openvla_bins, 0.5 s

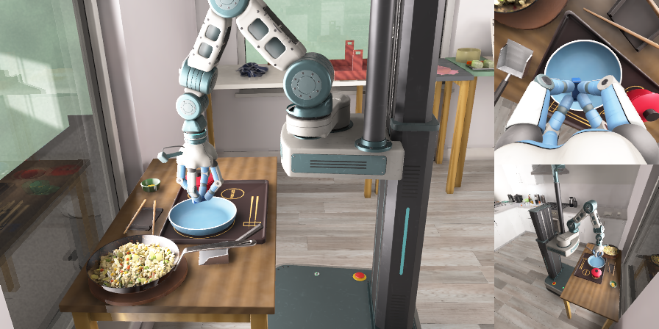R -131 83 1309, 4 92 39, 25 -39 89, 14, tips 0 -18 155, 16 0 155, 0 14 155, -22 0 156. Base. Camera 693, -4 -92 -40

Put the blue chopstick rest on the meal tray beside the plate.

202 144 130 132 190 154 0 128 128 128 128 128 128 128 128 128 128 128 128 128 128 128
